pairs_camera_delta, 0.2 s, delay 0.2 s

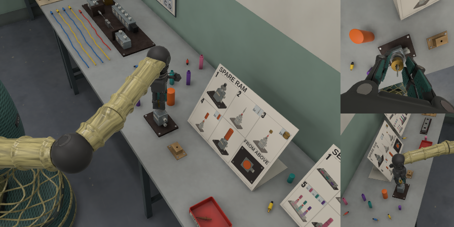R -43 -50 1398, 0 67 74, -14 73 -66, 38. Base. Camera 1130, 0 -68 -74

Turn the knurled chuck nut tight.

position x=+0 y=+0 z=+1 rotation rx=-0.5 ry=+0.0 rz=+0.0 grip=-19 | base forward=+0 left=+0 turn_left=+0.0
